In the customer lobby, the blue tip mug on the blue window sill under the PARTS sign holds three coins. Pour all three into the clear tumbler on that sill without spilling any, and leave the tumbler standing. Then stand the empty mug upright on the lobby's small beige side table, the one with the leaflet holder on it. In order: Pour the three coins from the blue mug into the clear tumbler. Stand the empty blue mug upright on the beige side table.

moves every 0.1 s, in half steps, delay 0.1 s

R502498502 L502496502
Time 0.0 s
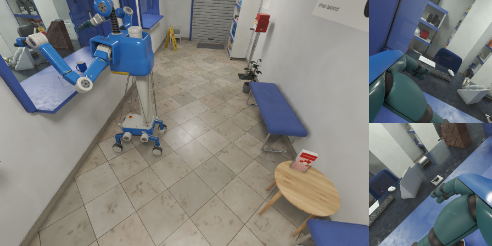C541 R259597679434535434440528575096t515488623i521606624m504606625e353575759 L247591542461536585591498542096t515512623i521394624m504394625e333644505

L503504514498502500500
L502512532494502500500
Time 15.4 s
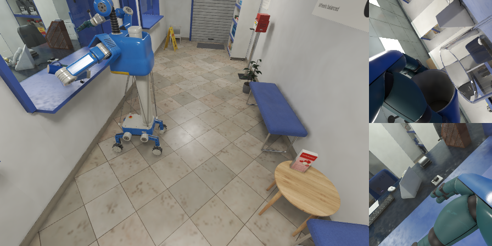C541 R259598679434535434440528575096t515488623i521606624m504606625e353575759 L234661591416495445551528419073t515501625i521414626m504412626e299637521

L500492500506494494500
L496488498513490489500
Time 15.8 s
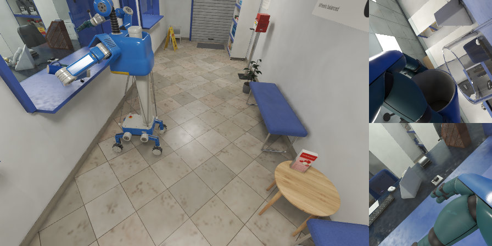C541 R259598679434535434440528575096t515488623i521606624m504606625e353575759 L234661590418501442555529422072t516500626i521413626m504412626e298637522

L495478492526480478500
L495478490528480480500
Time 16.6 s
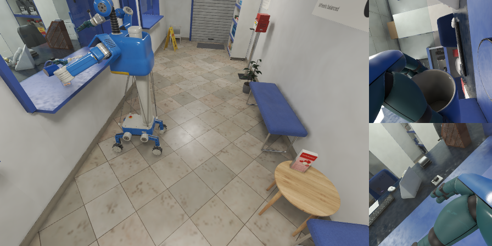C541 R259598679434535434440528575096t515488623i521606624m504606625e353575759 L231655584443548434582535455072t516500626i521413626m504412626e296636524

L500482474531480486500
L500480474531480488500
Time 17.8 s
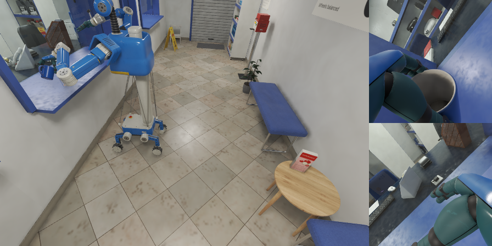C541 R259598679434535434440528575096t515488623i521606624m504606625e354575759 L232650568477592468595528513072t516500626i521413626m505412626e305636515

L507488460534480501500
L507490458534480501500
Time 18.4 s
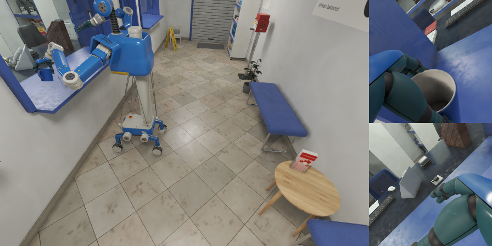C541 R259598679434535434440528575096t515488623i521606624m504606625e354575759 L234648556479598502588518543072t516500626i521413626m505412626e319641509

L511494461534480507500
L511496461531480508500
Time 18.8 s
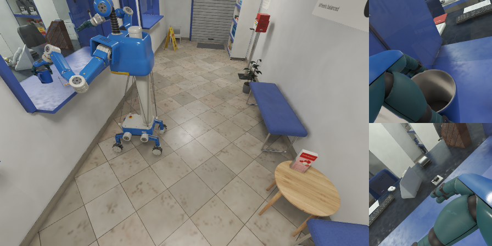C541 R259598679434535434440528575096t515488623i521606624m504606625e354575759 L235648549474594519582511557072t515500626i521413626m505412626e327645508

L508498473523486508500
L507498481518488507500
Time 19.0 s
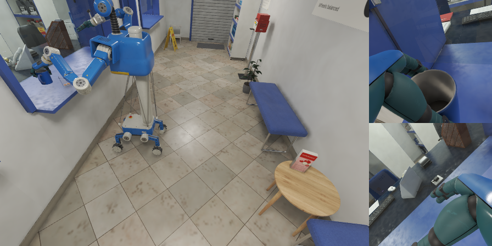C541 R259598679434535434440528575096t515488623i521606624m504606625e354575759 L236648546469591528578507562072t515500626i521413626m505412626e331649508

L507496490510494505500
hold
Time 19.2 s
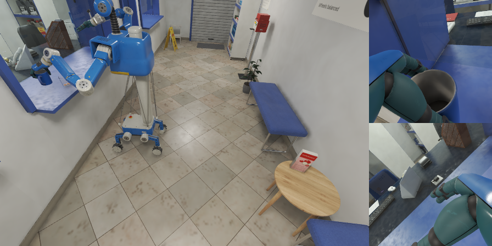C541 R259598679434535434440528575096t515488623i521606624m504606625e354575759 L236648544466588533575505566072t515500626i521413626m505412626e334651509

hold
hold
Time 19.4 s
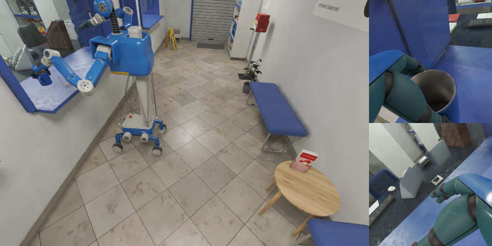C541 R259598679434535434440528575096t515488623i521606624m504606625e353575759 L236648543464587534574504567072t515500626i521413626m505412626e335652509

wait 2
L504494502
L504494504
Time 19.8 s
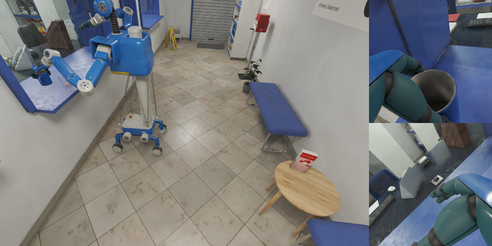C541 R259598679434535434440528575096t515488623i521606624m504606625e353575759 L236648543464587534574504567072t515500626i521413626m505412626e335652509

hold
hold
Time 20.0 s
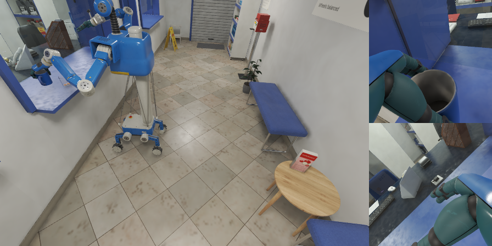C541 R259598679434535434440528575096t515488623i521606624m504606625e353575759 L237648544464587534574504567072t515500626i521413626m505412626e334652509

hold
B499501502
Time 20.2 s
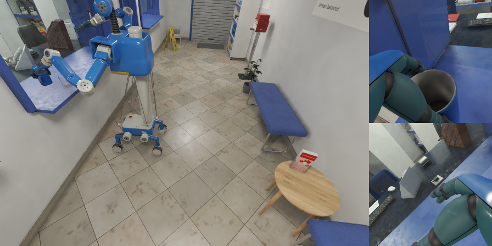C541 R259598679434535434440528575096t515488623i521606624m504606625e353575759 L237648544464587534574504567072t515500626i521413626m505412626e334652509

B497505507
B494511514
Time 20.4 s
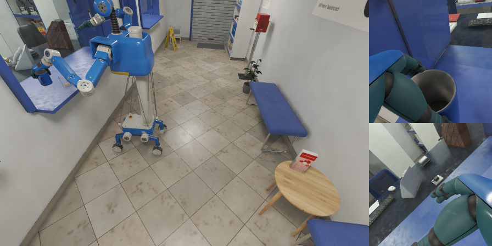C541 R259598678434535434440528575096t515488623i521606624m504606625e353575759 L237648543464587533574505567072t515500626i521413626m505412626e335652509

L504496494502500500500 B490517521
B486523529
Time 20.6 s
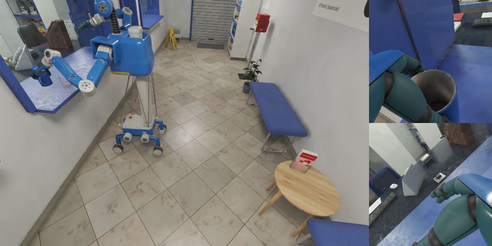C541 R259598672436535431437528572096t515488623i521606624m504606625e351575754 L242648536463587532572505570072t515500626i521413626m505412626e342652503

B483529536
B480534543
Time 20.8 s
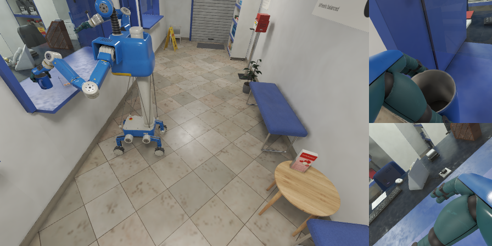C541 R260598663439535429434528570096t515488623i521606624m504606625e349575750 L248648526462587531569504572072t515500626i521413626m505412626e346652500

B477538549
B473542555
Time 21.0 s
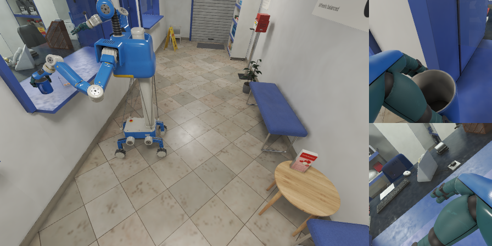C541 R263598646444535425430528566096t515488623i521606624m504606625e345574741 L260648509460587529564504577072t515500626i521413626m505412626e359652491

B470546561
B468550566
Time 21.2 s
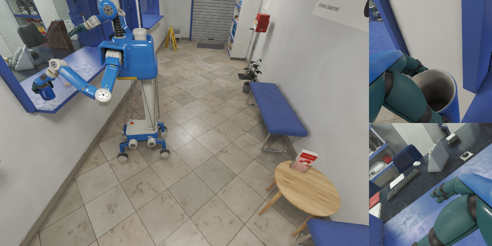C541 R267598627451535421425528559096t515488623i521606624m504606625e342575729 L276649490458587525557504582072t515500626i521413626m505412626e375652481

B466554570
Lt502470501m500516497 B464556574
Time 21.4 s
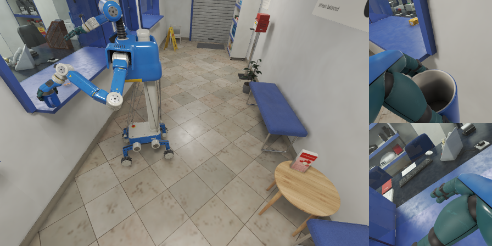C541 R275598605459535416419528551096t515488623i521606624m504606625e339575714 L297648469455587521548504587072t515500626i521413626m505412626e396652470

B462558576
B461559578
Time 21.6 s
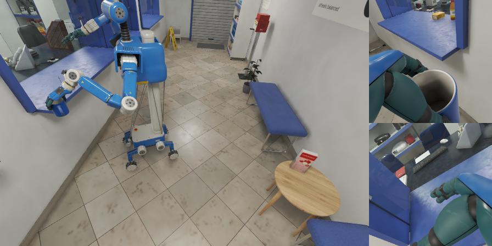C541 R286598580469535412414528542096t515488623i521606624m504606625e337575697 L323649448453587516538504592072t515500626i521413626m504412626e421652461

B460561581
B460560581
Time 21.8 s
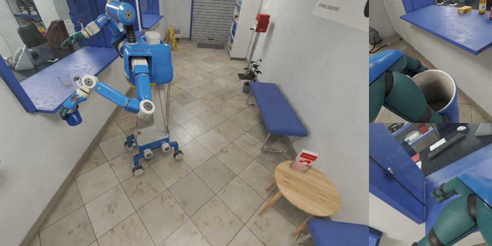C541 R300598556479535409409528531096t515488623i521606624m504606625e337575679 L353649430452587510527504596072t515500626i521413626m504412626e448652454

B460561580
B460561581
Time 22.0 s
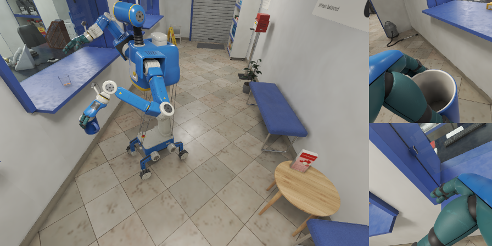C541 R323598528493535407405528517096t515488623i521606624m504606625e341575651 L395649412451587503512504599072t515500626i521413626m504412626e491652451

B461560580
B461559578
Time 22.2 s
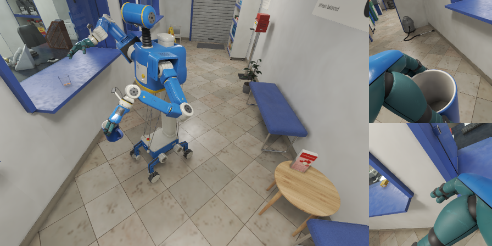C541 R338598514502535407404528509096t515488623i521606624m504606625e344575642 L420649404451587498503504600072t515500626i521413626m504412626e506652451

B463557574
B465554571
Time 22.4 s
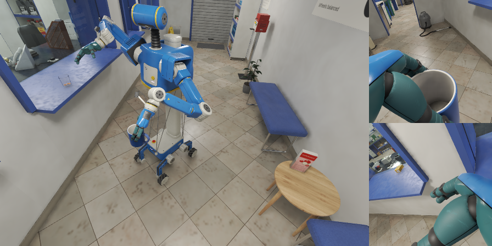C541 R365598494515536408404528495096t515488623i521606624m504606625e354575618 L462649397451587491489504599072t515500626i521413626m504412626e547652457

B467551567
B470547563
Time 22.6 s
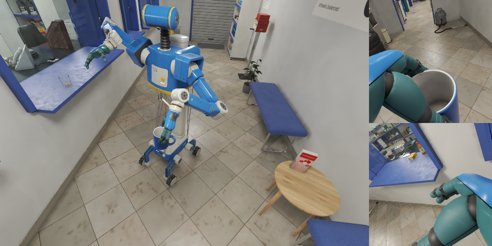C541 R381597484522536409405528487096t515488623i521606624m504606625e358575611 L485649396452587487481504598072t515500626i521413626m504412626e559652460

B473543557
B475539551
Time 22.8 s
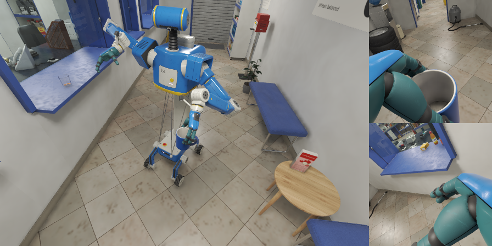C541 R400597475531536412406527479096t515488623i521606624m504606625e366575598 L512649396453587483472504596072t515500626i521413626m504412626e580652468

B478535545
B482529539
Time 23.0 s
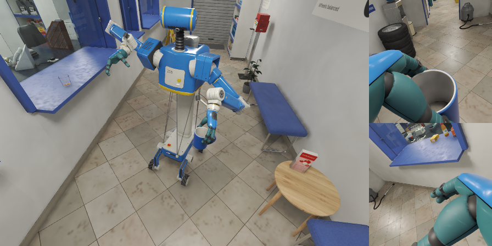C541 R416598469537535414408528472096t515488623i521606624m504606625e374575589 L534649399455587480465504594072t515500626i521413626m504412626e598652476

B485525532
B489520525
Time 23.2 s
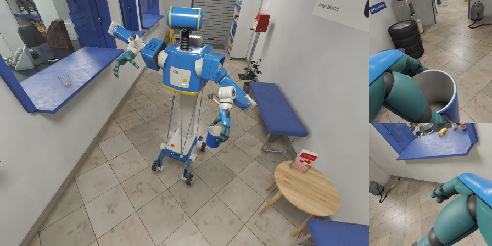C541 R429597466542535416410527467096t515488623i521606624m504606625e380576582 L550648402456587477460504591072t515500626i521413626m504412626e610652483

B493513517
B496507509
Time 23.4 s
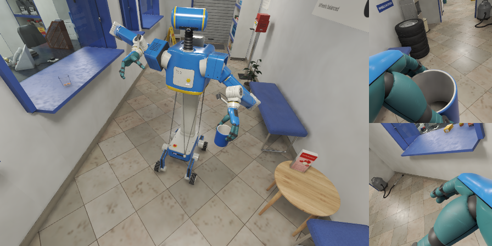C541 R438597463545535418411527463096t515488623i521606624m504606625e385576577 L561649404457587475456504590072t515500626i521413626m504412626e620652489

B500502504
B505499506
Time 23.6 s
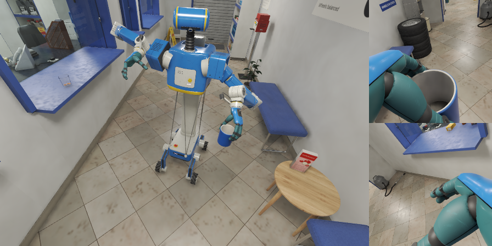C541 R439597463545535418411527463096t515488623i521606624m504606625e386576576 L563649405457587475456504590072t515500626i521413626m504412626e621652489

B512498512
B519498520
